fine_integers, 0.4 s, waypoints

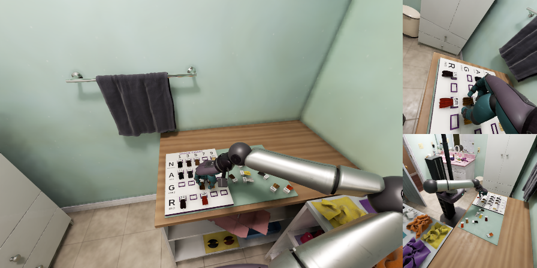R 416 103 75, 0 0 -100, 43 90 0, 16, tips 16 25 124, 15 69 125, 7 44 69, -10 41 63, -22 39 56. Base. Camera 28 146 639, 79 -6 -61, -7 -100 0
41558,10267,7455,-6998,-30594,16,1640,1550,2502,12443,1526,6851,12488,656,4434,6912,-969,4060,6325,-2160,3914,5633,0,0,0

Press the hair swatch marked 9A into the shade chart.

45109,-4101,7270,-18189,-25569,93,1627,1559,2519,12453,1520,6765,12487,657,4446,7190,-966,4066,6621,-2126,3909,5798,-3,9,1
